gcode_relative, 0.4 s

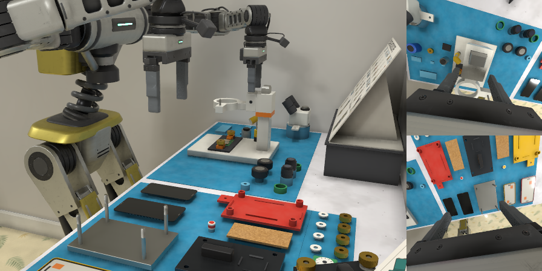R 380 -300 1037, 0 0 -100, 0 -100 0, 110. L 405 262 967, 2 0 -100, 1 -100 0, 66. Base. Camera 723 -1021 1211, -34 89 -30, 93 36 1

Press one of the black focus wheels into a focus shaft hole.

T2 G91 G1 X16.1 Y-53.8 Z28.4 A0.4 B-6.6 C8.6 S53.9
